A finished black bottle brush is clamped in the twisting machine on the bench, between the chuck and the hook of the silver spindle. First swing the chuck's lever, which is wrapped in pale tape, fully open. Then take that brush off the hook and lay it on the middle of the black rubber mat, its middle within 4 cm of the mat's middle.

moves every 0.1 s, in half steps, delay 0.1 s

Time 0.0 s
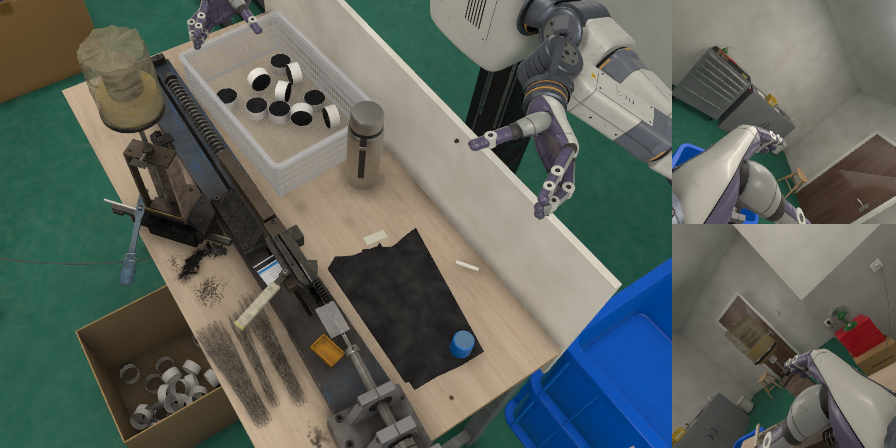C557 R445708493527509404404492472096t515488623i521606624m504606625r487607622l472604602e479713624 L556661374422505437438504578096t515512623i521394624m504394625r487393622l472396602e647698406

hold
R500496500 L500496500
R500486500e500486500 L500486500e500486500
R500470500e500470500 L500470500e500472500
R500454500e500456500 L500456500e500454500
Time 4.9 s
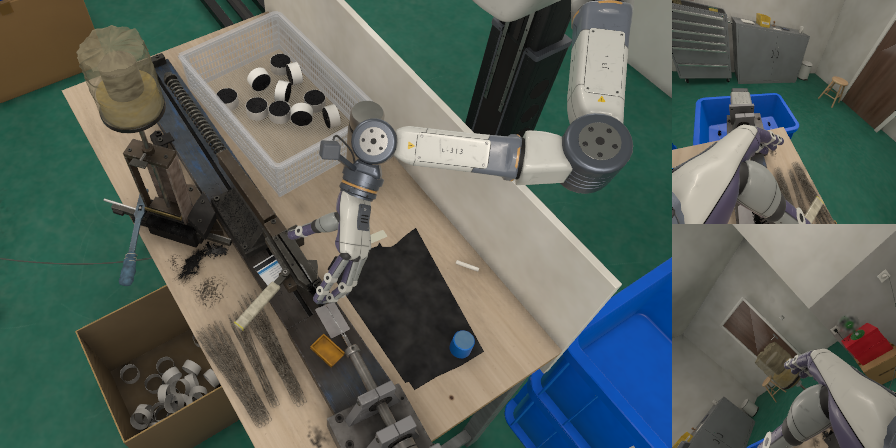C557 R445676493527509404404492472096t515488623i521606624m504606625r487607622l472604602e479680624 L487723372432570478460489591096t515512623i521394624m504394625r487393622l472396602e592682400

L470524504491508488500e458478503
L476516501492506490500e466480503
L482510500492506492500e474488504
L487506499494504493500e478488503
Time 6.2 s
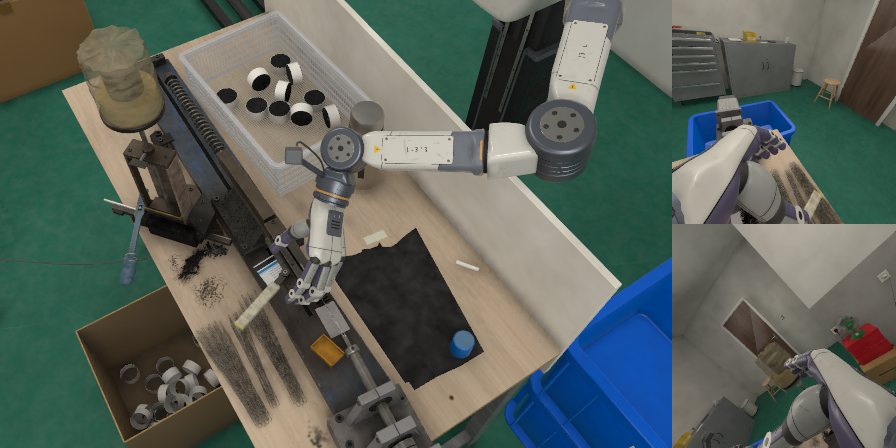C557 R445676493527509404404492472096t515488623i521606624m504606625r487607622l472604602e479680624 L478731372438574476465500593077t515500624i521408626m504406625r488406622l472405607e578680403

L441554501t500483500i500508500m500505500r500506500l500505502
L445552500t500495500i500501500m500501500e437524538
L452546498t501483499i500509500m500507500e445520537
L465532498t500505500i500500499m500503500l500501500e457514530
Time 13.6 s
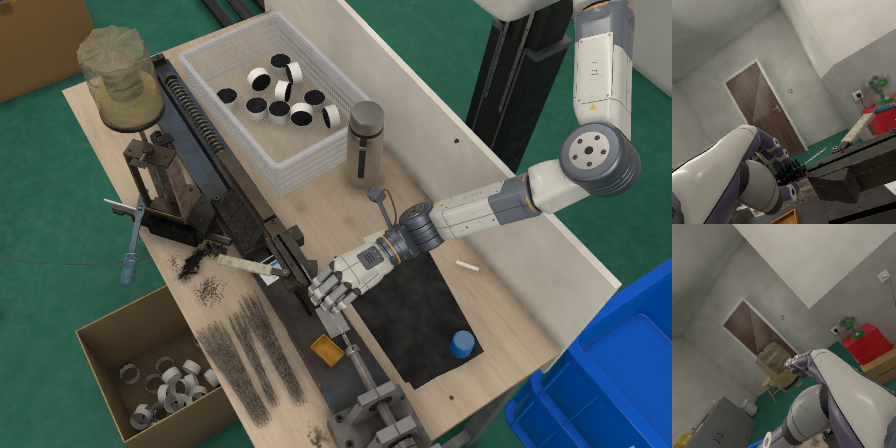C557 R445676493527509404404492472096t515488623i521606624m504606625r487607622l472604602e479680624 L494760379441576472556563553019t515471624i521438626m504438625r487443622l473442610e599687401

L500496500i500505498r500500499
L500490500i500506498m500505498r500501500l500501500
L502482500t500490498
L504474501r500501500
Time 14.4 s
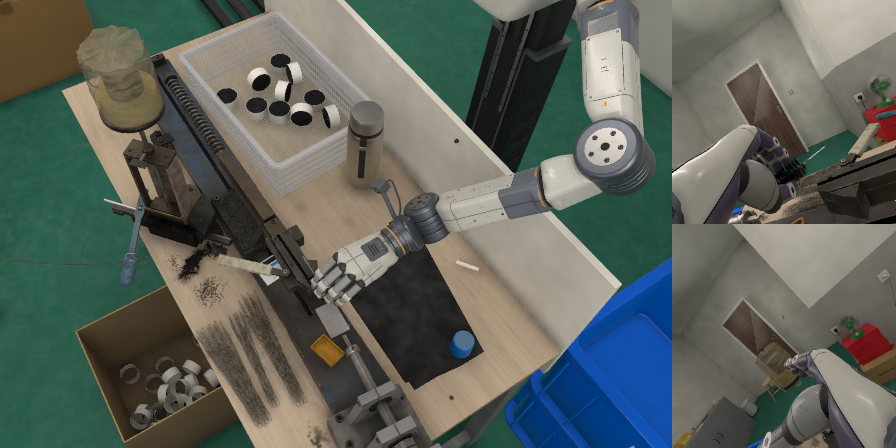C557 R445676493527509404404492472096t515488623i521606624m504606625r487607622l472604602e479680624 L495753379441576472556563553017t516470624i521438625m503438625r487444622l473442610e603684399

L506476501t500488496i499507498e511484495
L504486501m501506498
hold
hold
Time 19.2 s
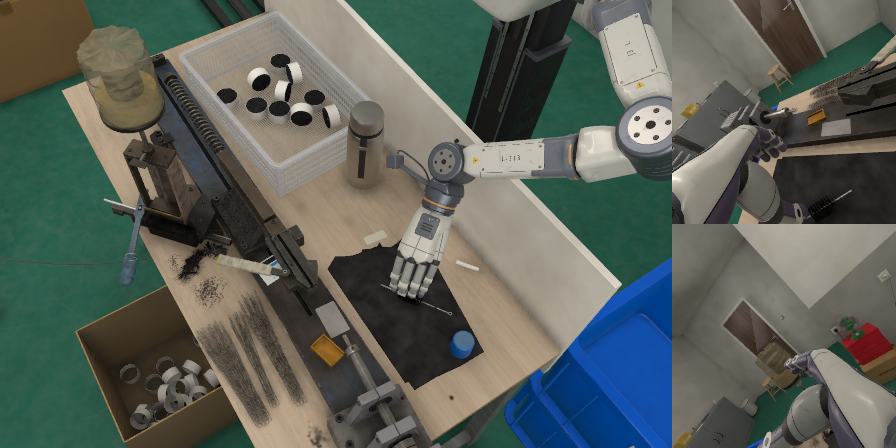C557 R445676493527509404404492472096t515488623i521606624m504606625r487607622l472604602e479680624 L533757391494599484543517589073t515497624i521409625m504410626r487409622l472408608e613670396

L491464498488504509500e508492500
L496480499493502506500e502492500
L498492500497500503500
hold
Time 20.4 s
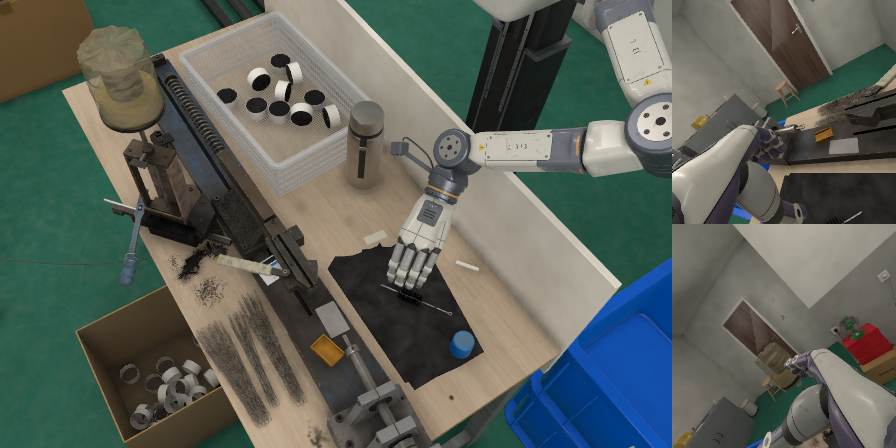C557 R445676493527509404404492472096t515488623i521606624m504606625r487607622l472604602e479680624 L532751390488596477543526586073t515497624i521409625m504410626r487409622l472408608e615668396

done
